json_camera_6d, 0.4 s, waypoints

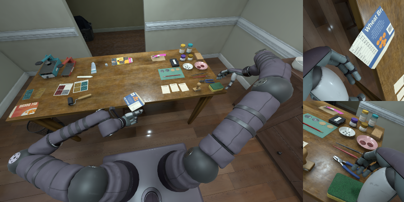R 537 -137 835, -30 61 73, -23 -79 57, 91, tips 15 -11 140, 21 95 141, 4 95 141, -12 96 136, -27 98 121. L -74 71 744, 84 -36 41, 33 -26 -91, 27, tips 15 -21 139, 24 -63 141, 6 -63 140, -9 -32 71, -22 -32 63. Camera 1451, 0 -58 -82
{"right": {"position": [0.537, -0.137, 0.835], "rotation": [-0.926, -0.003, -0.377, -0.228, -0.793, 0.565], "gripper": 0.091, "thumb": [0.015, -0.011, 0.140], "index": [0.021, 0.095, 0.141], "middle": [0.004, 0.095, 0.141], "ring": [-0.012, 0.096, 0.136], "little": [-0.027, 0.098, 0.121]}, "left": {"position": [-0.074, 0.071, 0.744], "rotation": [-0.436, -0.895, 0.096, 0.333, -0.259, -0.906], "gripper": 0.027, "thumb": [0.015, -0.021, 0.139], "index": [0.024, -0.063, 0.141], "middle": [0.006, -0.063, 0.140], "ring": [-0.009, -0.032, 0.071], "little": [-0.022, -0.032, 0.063]}}

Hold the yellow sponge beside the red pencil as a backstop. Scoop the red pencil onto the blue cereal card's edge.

{"right": {"position": [0.536, -0.138, 0.835], "rotation": [-0.926, -0.003, -0.377, -0.227, -0.793, 0.565], "gripper": 0.091, "thumb": [0.015, -0.011, 0.139], "index": [0.021, 0.095, 0.141], "middle": [0.004, 0.095, 0.141], "ring": [-0.013, 0.096, 0.136], "little": [-0.027, 0.098, 0.121]}, "left": {"position": [-0.081, 0.080, 0.790], "rotation": [-0.690, -0.590, 0.420, 0.001, -0.581, -0.814], "gripper": 0.027, "thumb": [0.015, -0.021, 0.139], "index": [0.023, -0.063, 0.140], "middle": [0.006, -0.063, 0.140], "ring": [-0.009, -0.032, 0.071], "little": [-0.022, -0.032, 0.063]}}
